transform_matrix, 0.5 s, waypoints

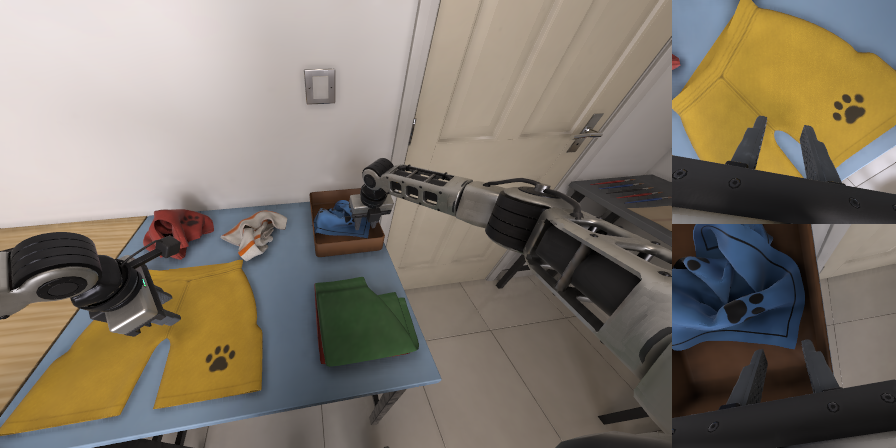R 616 -194 863, 24 0 -97, 1 -100 0, 41. L 386 267 922, 26 -1 -97, -84 -49 -22, 40. Base. Head -10 42. Camera 123 -14 1330, 73 -13 -67, -17 -98 0
right matrix: 0.971 0.006 0.240 0.616 0.005 -1.000 0.002 -0.194 0.240 -0.001 -0.971 0.863; gripper: 0.041
left matrix: 0.471 -0.843 0.258 0.386 -0.872 -0.489 -0.008 0.267 0.133 -0.222 -0.966 0.922; gripper: 0.040
base: 0.000 0.000 0.000
head: -0.174 0.732

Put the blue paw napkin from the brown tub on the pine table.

right matrix: 0.970 0.007 0.243 0.628 0.006 -1.000 0.003 -0.193 0.243 -0.001 -0.970 0.819
left matrix: 0.471 -0.843 0.259 0.386 -0.872 -0.489 -0.008 0.267 0.133 -0.222 -0.966 0.923
